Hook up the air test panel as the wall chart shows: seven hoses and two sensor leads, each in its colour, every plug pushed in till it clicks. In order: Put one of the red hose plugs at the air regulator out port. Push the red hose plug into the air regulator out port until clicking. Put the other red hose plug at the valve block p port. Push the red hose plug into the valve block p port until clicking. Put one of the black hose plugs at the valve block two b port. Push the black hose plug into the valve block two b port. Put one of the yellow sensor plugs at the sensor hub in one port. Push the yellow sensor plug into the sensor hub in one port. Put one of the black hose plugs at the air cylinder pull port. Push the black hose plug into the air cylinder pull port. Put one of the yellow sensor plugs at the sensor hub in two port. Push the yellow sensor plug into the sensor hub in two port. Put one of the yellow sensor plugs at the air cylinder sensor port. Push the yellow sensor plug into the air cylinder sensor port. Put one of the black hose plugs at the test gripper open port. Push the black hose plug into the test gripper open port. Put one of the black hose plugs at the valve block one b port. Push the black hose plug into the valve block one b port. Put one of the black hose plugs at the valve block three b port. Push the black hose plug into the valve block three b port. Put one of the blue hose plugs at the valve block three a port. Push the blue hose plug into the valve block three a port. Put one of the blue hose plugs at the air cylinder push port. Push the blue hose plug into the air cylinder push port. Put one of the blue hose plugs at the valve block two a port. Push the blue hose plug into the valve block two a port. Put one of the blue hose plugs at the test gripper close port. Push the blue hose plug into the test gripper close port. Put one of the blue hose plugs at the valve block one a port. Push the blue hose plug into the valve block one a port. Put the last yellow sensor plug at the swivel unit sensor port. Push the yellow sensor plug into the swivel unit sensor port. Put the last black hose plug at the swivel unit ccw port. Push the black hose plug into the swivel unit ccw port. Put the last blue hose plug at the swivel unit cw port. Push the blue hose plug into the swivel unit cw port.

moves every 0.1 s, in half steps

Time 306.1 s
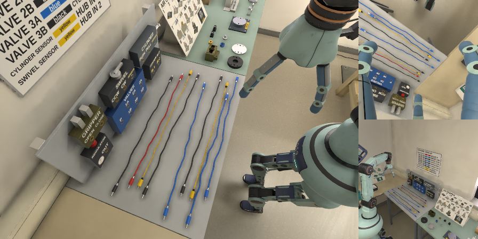C559 R556583322500600499474499403142t500418647i571541647m429541647e641531329

Rt500501500i499499500m501499500
Rt500503500i495497501m505497501
Rt500521506i479488506m521488506
Rt500531507i479488505m521488505
Rt500531506i479488504m521488504
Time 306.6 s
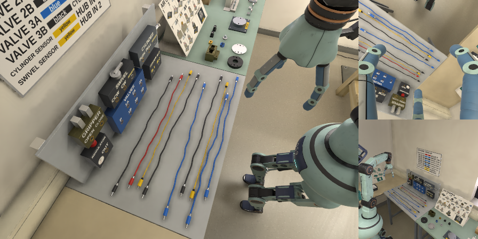C559 R556583322500600499474499403111t500437652i555532651m445532651e641531329

Rt500535499i479488501m521488501
Rt500538493i479488499m521488499
Rt500537488i479488498m521488498
Rt500534482i484491496m516491496
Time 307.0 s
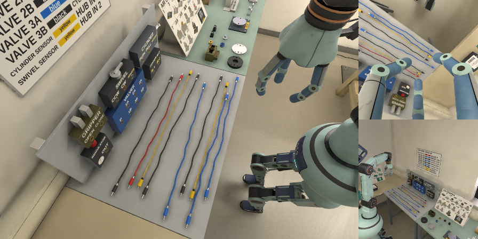C559 R556583322500600499474499403041t500484647i530517652m470517652e641531329

Rt500531478i489494496m511494496
Rt500526475i493496496m507496496
Rt500521478
Rt500515481
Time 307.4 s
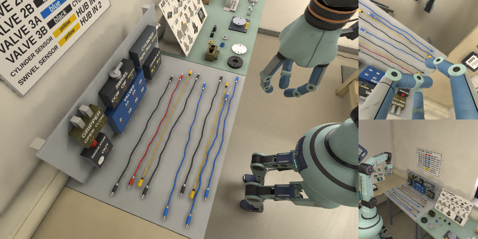C559 R556583322500600499474499403027t500520619i519511647m481511647e641531329

Rt500508484
Rt500503491 B505501498
Rt500500495 B517504493
Rt500499496 B532508488
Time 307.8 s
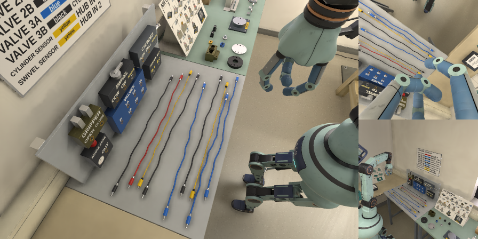C559 R554583323500600499473499404031t500528604i518511647m482511647e639531329

Rt500500495 B545511483
Rt500500497 B551512481
B549512481
B540510485
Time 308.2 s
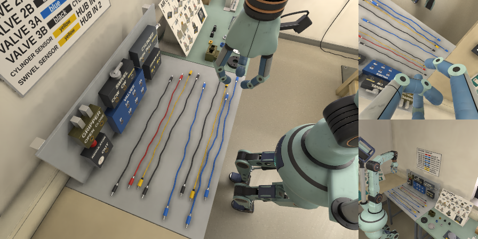C559 R531583329500600499468499405031t500528599i518511647m482511647e618531330

B526506490
Rt500500501
hold
Rt500500501
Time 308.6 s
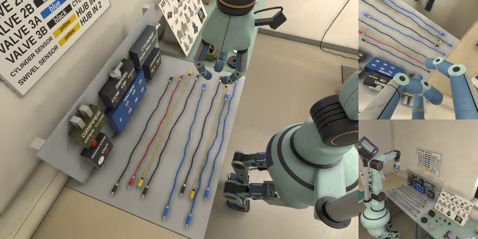C559 R524583331500600499467499406031t500528600i518511647m482511647e611531330

Rt500500502
Rt500501502
hold
hold
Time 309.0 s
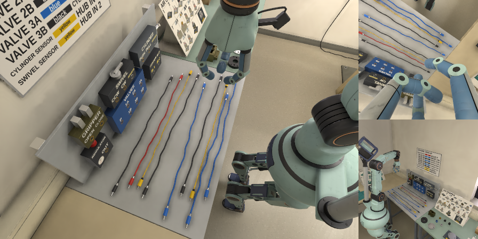C559 R525583331500600499467499406031t500528602i518511647m482511647e611531330

hold
R500506500
R500522500e500518500
R500534500e499536501
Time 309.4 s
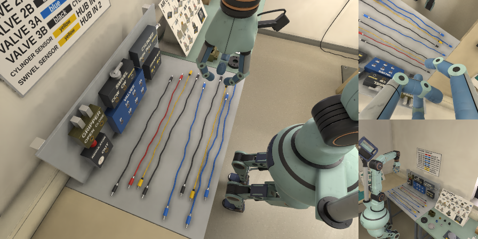C559 R525586331500600499467499406032t500529602i518511647m482511647e611532330

R501536499e499546501
R501528499e499536501
R499516501e500518500
hold
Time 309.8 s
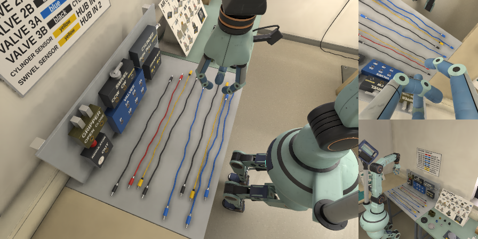C559 R525592331500600499467499406032t500529602i518511647m482511647e611540330

hold
hold
hold
R486516494
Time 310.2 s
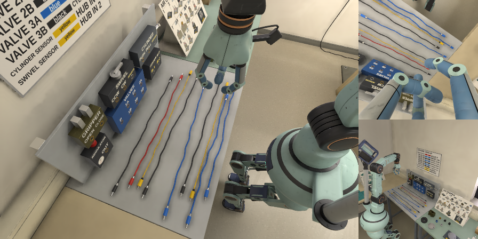C559 R525592331500600499467499406032t500529602i518511647m482511647e611539330

R472534488
R458552482499500501500
R450564478496500501500
R443572477493500504500
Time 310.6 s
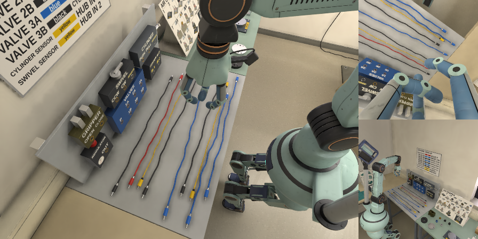C559 R515604327500600497466498406032t500529602i518511647m482511647e604540330

R439576475491498505500
R440578474490498504500
R440578474490500504500
R439576475491500505500
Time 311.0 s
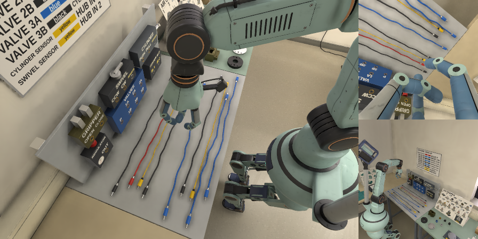C559 R502620321498600491467491406031t500529602i518511647m482511647e591544330

R439576475491500505500
R437578474491500505500
R439580475491498505500
R441578475491498505500
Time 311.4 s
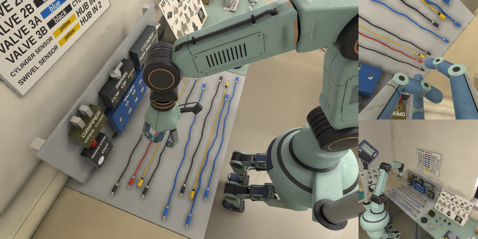C559 R489637315496599485468484407032t500529602i518511647m482511647e577549329

R441578475491500505500
R441580475491500505500
R440580477491500505500
R443580477488500505500
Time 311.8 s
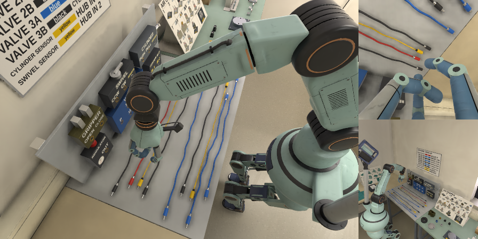C559 R477655309493597478468477408032t500529602i518511647m482511647e562558328

R443582477488500505500
R444582478491500505500
R444580478491500505500
R451574480491500505500
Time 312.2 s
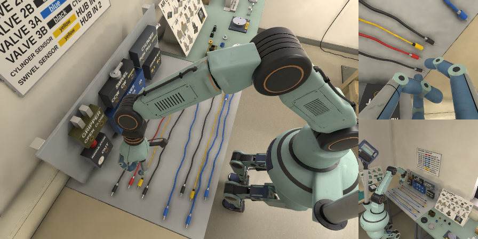C559 R465672304491596472469470410032t500529602i518511647m482511647e549571327

R458564484493500504500
R469548488
R478532491
R487516495500500503500
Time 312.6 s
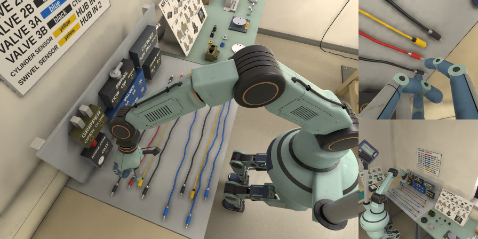C559 R459682301491595470470468410032t500529602i518511647m482511647e542581326

hold
hold
hold
R500520503500504500500
R498542504500506500500
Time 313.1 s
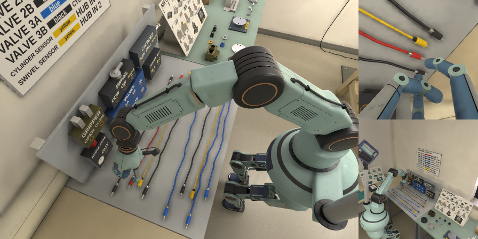C559 R459683302490595470469468411031t500529602i518511647m482511647e541582326

R498550504
R500542503
R500528500
R501516499
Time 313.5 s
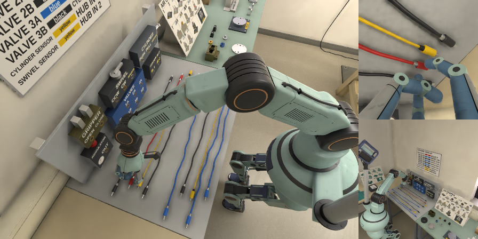C559 R458692302489595470467468411032t500529602i518511647m482511647e538586326

R500508500
R500506500
R500504500
R500502500
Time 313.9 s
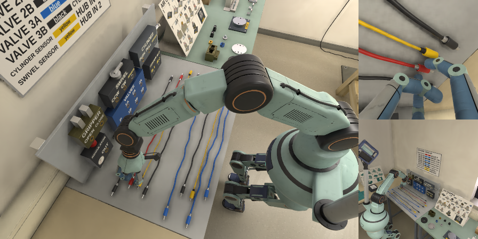C559 R458694302489595470467468411031t500529602i518511647m482511647e538587326

hold
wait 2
R500504500
R500506500
R500506500
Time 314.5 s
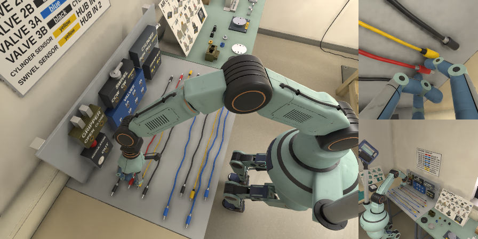C559 R458694302489595470467468411031t500529602i518511647m482511647e538587326

R500506500
R500506500
R500500500
hold
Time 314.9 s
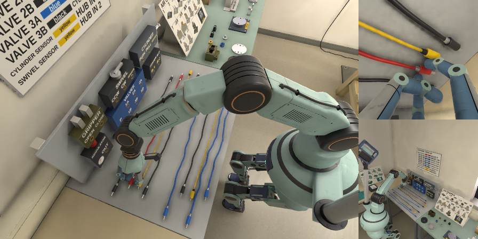C559 R458695302489595470467468411031t500529602i518511646m482511647e537587326

hold
hold
hold
hold
R501502499
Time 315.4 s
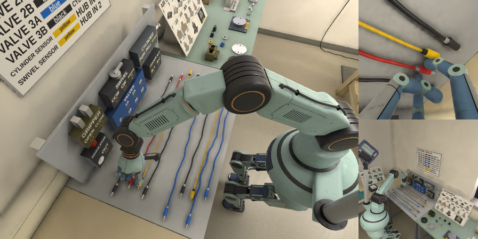C559 R458695302489595470467468411031t500529602i518511646m482511647e537587326

R501504499
Ri501500501
R500504500
Ri502500501
hold
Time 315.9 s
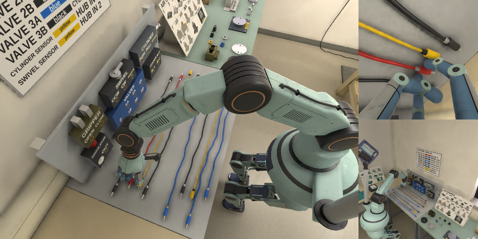C559 R458695302489595470467468411031t500529602i518510646m482511647e537587326

Ri503500502
R500502500
R501498501499502501500i504500502
hold
R500500500500500500500i504500500
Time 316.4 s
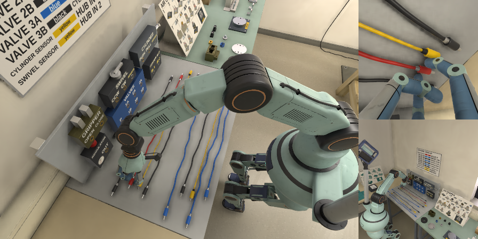C559 R459694302488594469467467412032t500529602i519511648m482511647e538587326

Ri502500498
Ri500500497
Ri498500498
Ri498500500
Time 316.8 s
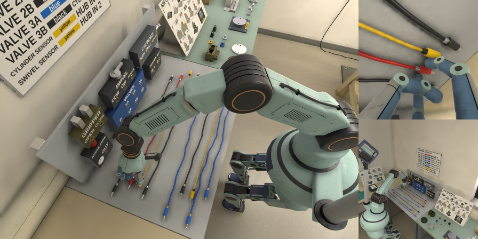C559 R458695302489594469467467411032t500529602i520510645m482511647e538587326

Ri498500501
hold
hold
Ri491495501m509495501
Ri482490490m518490490
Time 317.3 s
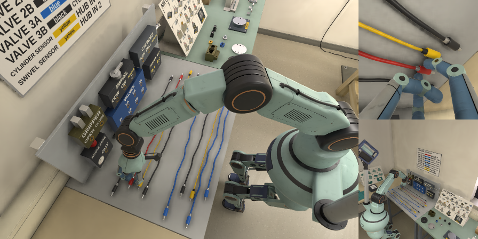C559 R458694302488594469467467412026t500529602i515508647m485509647e538587326

Ri482490490m518490490
R500500500i482491489m518490489
Ri480495488m519495488
Ri479498488m520498488
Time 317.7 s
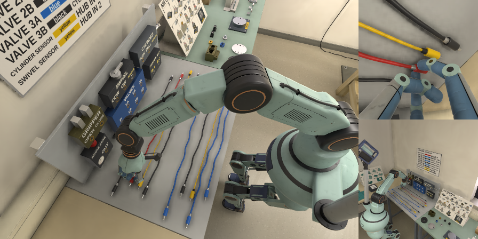C559 R458694302489594469467467412018t500529602i511501643m489501644e538587326

Ri480500488
Rt500499499m520499489
Ri480499489
hold
hold
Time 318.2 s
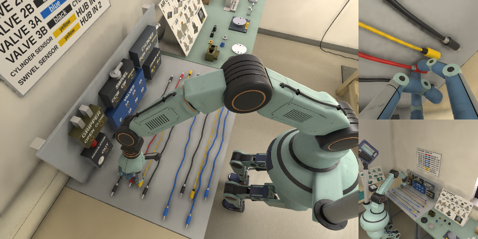C559 R458694302489594469467467412018t500528601i511501643m489501643e538587326

R500486500500504500500
R500472500500510500500
R501468499500520500500
R501472499500530500500
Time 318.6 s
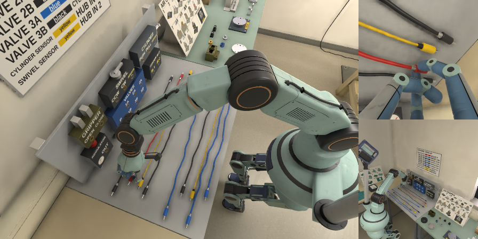C559 R459690302486594470460467414018t500528602i511501643m489502643e540583326

R500470500500534500500
R503470500501536499500
R501468501500538500500
R500468503500538500500
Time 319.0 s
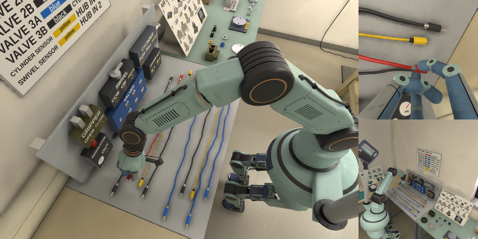C559 R458683302479595475438467428018t500528601i511501643m489502643e544577325

R503470503500538500500
R501470504500538500500
R500470506500538500500
R500472508500538500500
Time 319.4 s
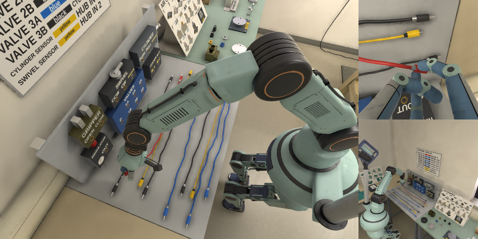C559 R459677304473595482420467449018t500528601i511501643m489502643e549571324

R500472511500536500500
R499474514500536500500
R499476517500538500500
R498480518501538499500
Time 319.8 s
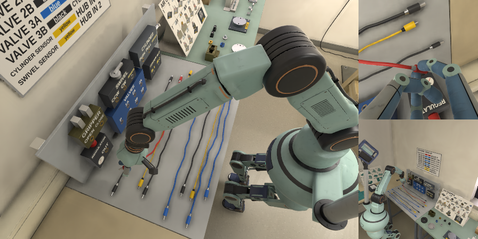C559 R458671307469595490409467473018t500528602i511501643m489502643e552568323

R496482523501538499500
R495484524500538500500
R492488524500538500500
R489490524501538501500
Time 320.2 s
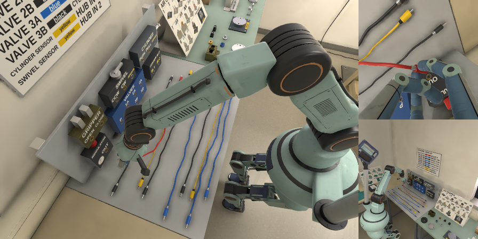C559 R457668312468595499405468499018t500528601i511501643m489502643e553567323

R485492525501538501500
R484494523500538500500
R484496521500534500500
R485500519500528500500
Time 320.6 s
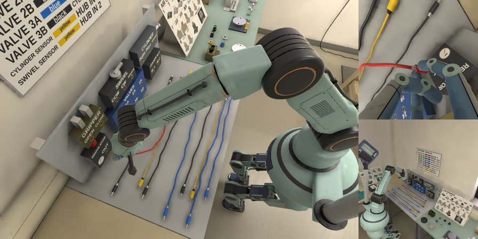C559 R454667317469595508409468525017t500528602i511501643m489502643e551569323

R481500523500516500500
R476500525501506501500
R485502516
hold
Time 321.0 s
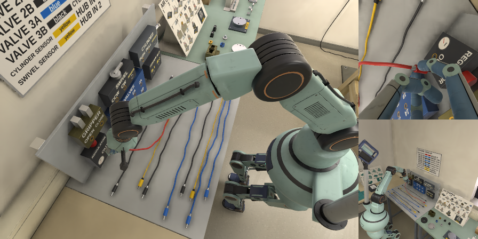C559 R450667322469595511411468532018t500528601i511501643m489502643e548572324

hold
hold
R496512498
R492524497
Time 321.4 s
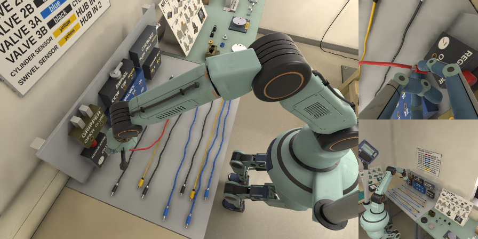C559 R450667322469594511411467532018t500528601i511501643m489502643e548573324

R487538495501500501500
R485544495
R483544497500500503500
R480536499500500503500
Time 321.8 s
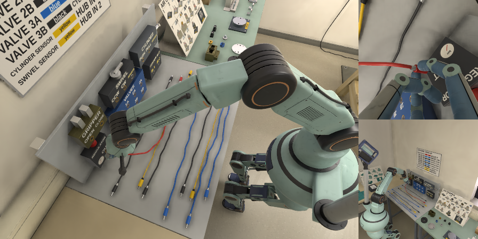C559 R446676321468594512411466531018t500528602i511501643m489502643e543578323

R483526502
R484514504
R491506503500500503500
hold
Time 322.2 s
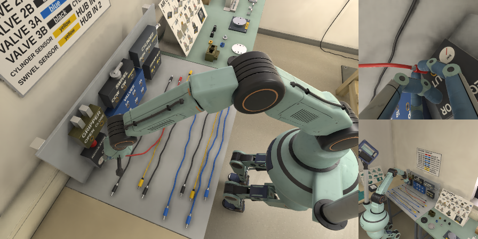C559 R443680321467594512412465531018t500528601i511501643m489502643e541582323

R500500500
hold
hold
hold
